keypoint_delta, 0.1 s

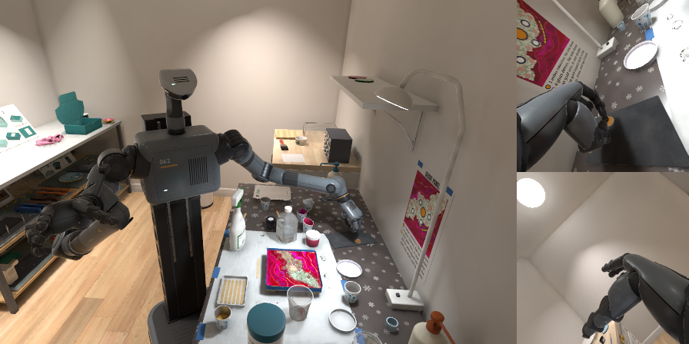R -326 330 462, 73 -7 -68, -67 -26 -69, 96, tips 17 -13 122, 29 106 123, 6 107 125, -18 107 121. L 451 814 1155, 17 98 7, -56 3 83, 1, tips 17 -33 108, 25 -56 109, 6 -44 69, -13 -41 62. Base. Camera 881, 1 42 91, 100 -2 0

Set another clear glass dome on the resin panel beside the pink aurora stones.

R500500500 L457487470526496495518495500t501497499i500503499m500500500r500500500 B500500500
